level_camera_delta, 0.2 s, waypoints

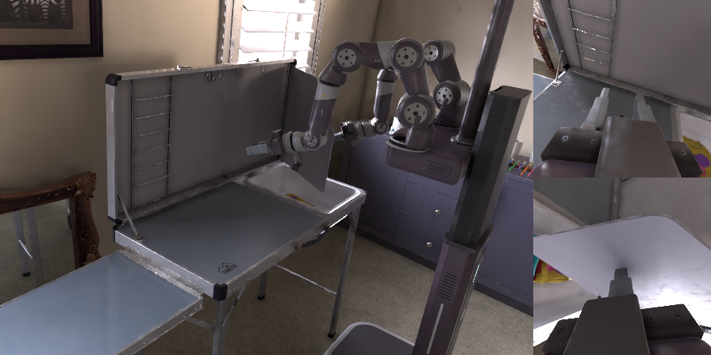R 306 560 1851, -92 39 1, -39 -92 1, 0. L 12 514 1516, -85 38 38, 41 1 91, 42. Base. Camera 1580, 4 37 93, 99 -11 0

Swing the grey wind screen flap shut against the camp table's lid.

R451493493500504502500 L500500500499501499500 B500499500
